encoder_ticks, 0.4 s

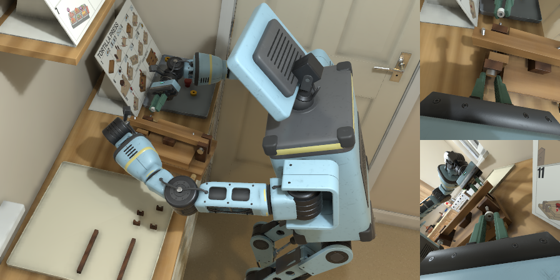R joints 70 45 -45 70 -44 69 -54, 585 -230 76, 14 97 -22, 81 -24 -53, 19. L joints 98 7 -68 52 -83 75 -60, 612 -42 74, -9 -61 -79, -99 15 0, 20. Torso joints 429. Base. Camera 266 1184 1380, 5 -71 -71, -98 -17 10
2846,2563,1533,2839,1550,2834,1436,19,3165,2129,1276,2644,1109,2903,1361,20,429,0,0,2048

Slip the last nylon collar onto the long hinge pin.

2772,2503,1597,2786,1637,2863,1305,0,3166,2127,1275,2642,1109,2903,1360,0,429,0,0,2048
